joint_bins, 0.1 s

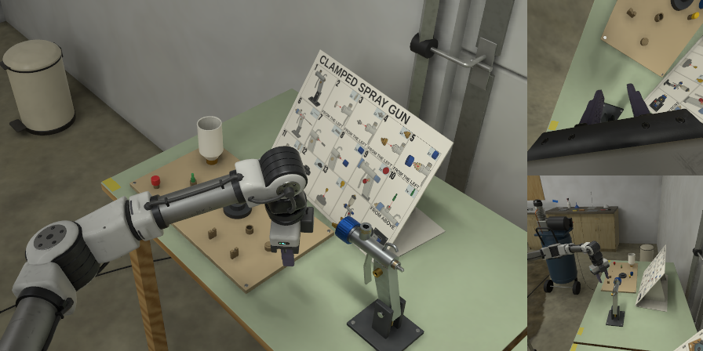R joints -35 88 74 83 -75 -99 18, 865 -36 145, 20 5 -98, 87 46 20, 42. Torso joints 630. Base. Camera 155 -467 1030, 63 43 -65, 56 -83 -1

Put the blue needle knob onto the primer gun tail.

129 125 124 117 130 126 100 103 128 128 128 128
